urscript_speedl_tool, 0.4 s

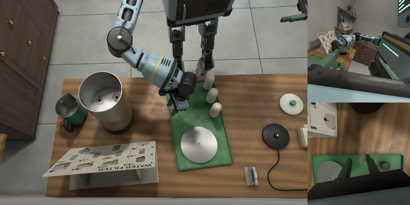R 19 1044 373, -30 94 -17, -30 8 95, 41. L 408 678 627, -99 9 -11, -12 -13 99, 110. Base. Camera 1148, -6 93 36, 100 6 0

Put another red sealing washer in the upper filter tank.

speedl(in_tool([-0.096, 0.039, 0.082, -0.28, 0.00, 0.27]), a=5) # right
rq_move(159) # right
speedl(in_tool([0.000, 0.000, 0.000, 0.00, 0.00, 0.00]), a=5) # left
rq_move(0) # left
set_base([0.000, 0.000, 0.000])
